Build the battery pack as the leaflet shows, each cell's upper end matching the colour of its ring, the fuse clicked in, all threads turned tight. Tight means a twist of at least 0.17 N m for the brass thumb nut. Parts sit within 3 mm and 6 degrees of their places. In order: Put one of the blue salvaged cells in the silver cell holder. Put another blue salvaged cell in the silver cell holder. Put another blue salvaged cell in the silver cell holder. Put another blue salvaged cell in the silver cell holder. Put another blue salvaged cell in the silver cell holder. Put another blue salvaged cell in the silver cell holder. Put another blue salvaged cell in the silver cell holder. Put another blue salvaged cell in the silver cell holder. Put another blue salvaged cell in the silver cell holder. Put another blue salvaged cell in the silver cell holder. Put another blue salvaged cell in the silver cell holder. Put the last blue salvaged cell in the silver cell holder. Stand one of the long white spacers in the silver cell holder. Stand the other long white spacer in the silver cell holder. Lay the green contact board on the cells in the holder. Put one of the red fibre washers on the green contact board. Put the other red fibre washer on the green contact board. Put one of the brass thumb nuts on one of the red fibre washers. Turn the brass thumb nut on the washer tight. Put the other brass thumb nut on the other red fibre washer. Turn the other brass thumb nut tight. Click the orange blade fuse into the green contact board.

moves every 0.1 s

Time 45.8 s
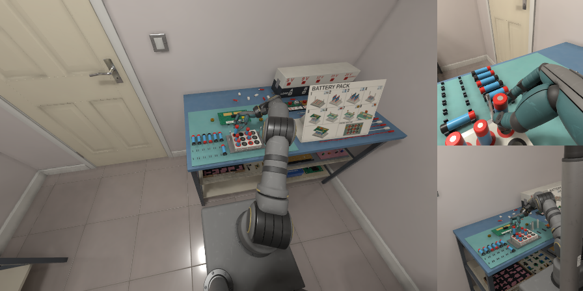C553 R520637382452567444424500564007t512523604i513549605m505537555e542581323

R498504501503500497500
R499507501502500498500
R500511501501499499500
R499514500500496500500
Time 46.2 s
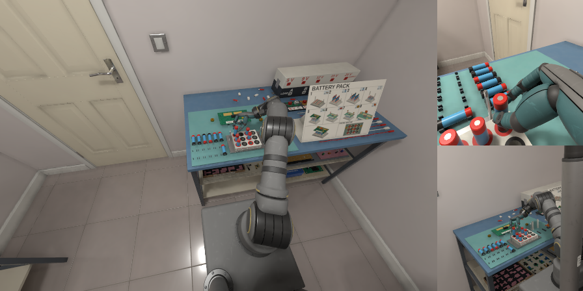C553 R520640383454570445423500564007t512523604i513549605m505537555e541581324

R499514500500494500500
R499514500500493500500
R500511501500495500500
R500506500
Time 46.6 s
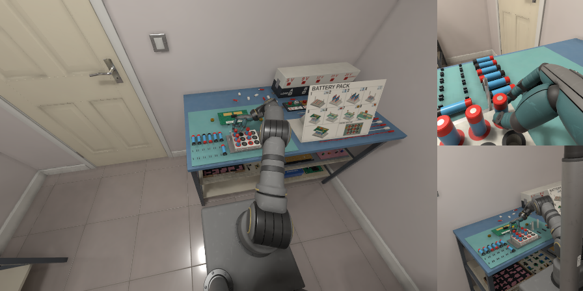C553 R519645383459570442419500558007t512523604i513549605m505537555e541587326

hold
hold
hold
Rt501504499i501496499m500500501
R500500501t500501500i500499500
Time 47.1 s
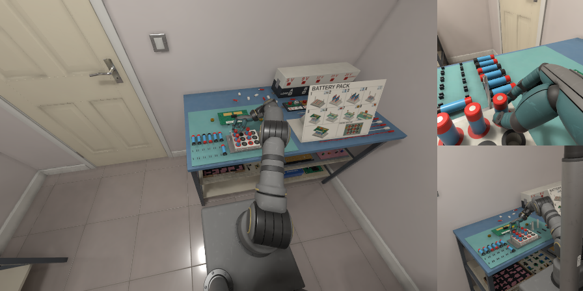C553 R519646383459570442418500558007t512523604i513549606m505537555e541588326

Rt500499500i500501500m500500499
R500498500t500499500i500501500m500500499
R500487500t500498500i500502500
R499474499500498500500t500497500i500502500
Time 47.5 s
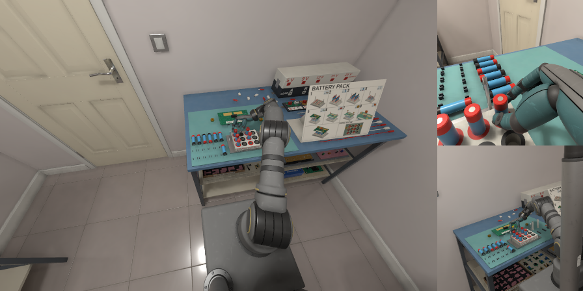C553 R519644383459570442418500558010t512521605i513551606m505537555e541587326

R493465493500492498500t500497500i499503500
R486464486501485497500t500499500i499505500m500500502
R477476478501477495500t500501500m500500504
R472493473501472494500t500502500
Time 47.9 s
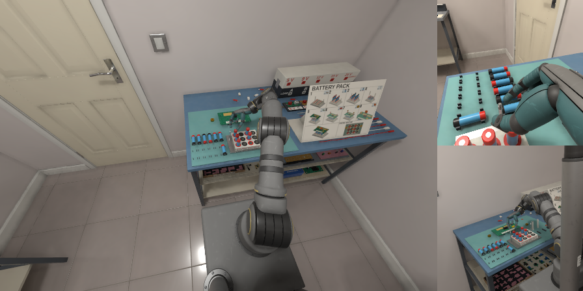C553 R515633378472572437410503543014t512519605i513556606m505537557e537582325

R471509473500469493500m500501503
R473520474500468493500t500502500m500501503
R476529478500468493500m500500502
R480535481501470494500m500500502
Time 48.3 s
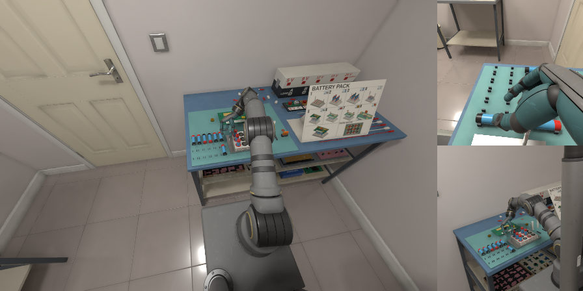C553 R507637369501574432401510509013t512521605i512557606m505537560e526584326

R487538488501478496500
R493535493500487498500m500500501
R498523498500495499500m500500501
hold
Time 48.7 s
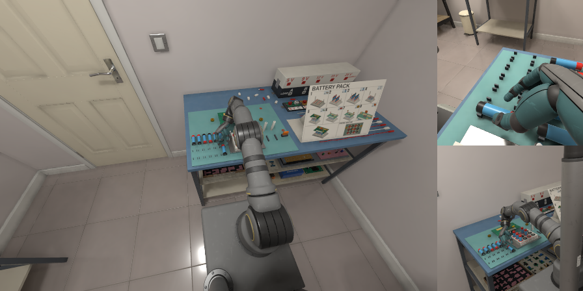C553 R503651365523573436403515483012t512522605i512557606m505537562e521591328

R501502500
hold
hold
R500505500
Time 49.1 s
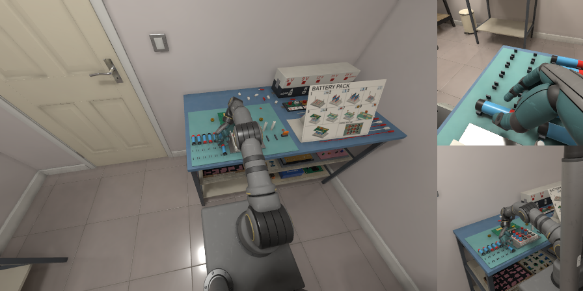C553 R503652365523573436403516483012t512522605i512557606m506537562e521591328

R500511499499500500500e503506501
R500514499e504508502
R501512500t500503500i500495500
R501507500501500500500t500505500i501493500
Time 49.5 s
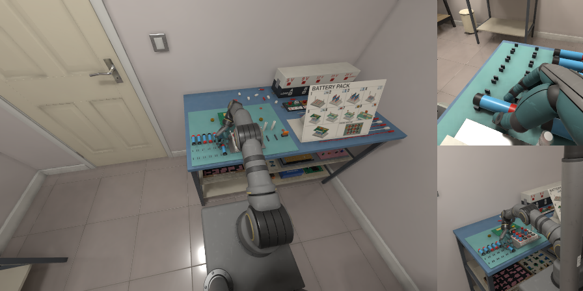C553 R503657365523573435403515483010t512523605i512555606m506537562e522594329

Rt500505500i501492500
Rt500505500i501492499
Rt500503499i500494498
Rt501507498i501491497m500500499
Rt501510497i502489496m500500497
